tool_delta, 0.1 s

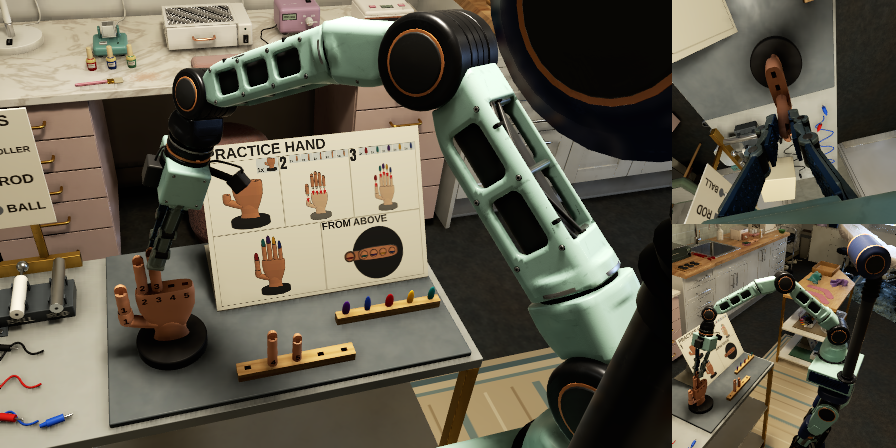R -239 675 749, -32 94 -9, 28 0 -96, 16. Base. Camera 901, 3 63 78, 100 -5 0

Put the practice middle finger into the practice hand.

R500500499499500500520 B500500500
